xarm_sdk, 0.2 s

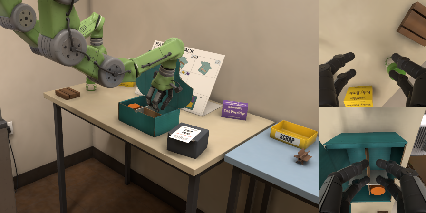R 536 -150 905, 0 25 -97, -100 0 0, 11, tips 18 -14 146, 18 14 146, -18 14 147, -18 -13 146. L 593 314 920, 7 4 -100, -42 91 1, 68, tips 19 42 146, 18 -42 147, -18 -41 146, -18 42 146. Base. Camera -423 -1032 1427, 69 62 -37, 69 -73 5
right.set_servo_cartesian([536.1, -149.6, 905.5, -179.9, 14.4, -89.9])
right.set_gripper_position(77)
right.move_thumb(18.4, -13.6, 146.4)
right.move_index(18.4, 13.9, 146.3)
right.move_middle(-18.4, 13.7, 146.6)
right.move_ring(-18.4, -13.5, 146.4)
left.set_servo_cartesian([592.7, 314.1, 920.1, 179.6, 4.5, -155.0])
left.set_gripper_position(457)
left.move_thumb(18.7, 42.1, 146.4)
left.move_index(18.4, -41.7, 146.7)
left.move_middle(-18.4, -41.4, 146.5)
left.move_ring(-18.4, 41.5, 146.3)
base.move(0.0, 0.0, 0.0)

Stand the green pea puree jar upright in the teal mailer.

right.set_servo_cartesian([536.2, -149.6, 905.5, -179.9, 14.3, -89.9])
right.set_gripper_position(75)
right.move_thumb(18.4, -12.8, 146.4)
right.move_index(18.4, 13.2, 146.3)
right.move_middle(-18.4, 13.2, 146.6)
right.move_ring(-18.4, -12.8, 146.4)
left.set_servo_cartesian([606.3, 363.3, 915.1, 179.9, 5.5, -152.0])
left.set_gripper_position(461)
left.move_thumb(18.7, 42.3, 146.4)
left.move_index(18.4, -42.1, 146.7)
left.move_middle(-18.4, -42.1, 146.5)
base.move(-0.1, -0.1, 0.0)
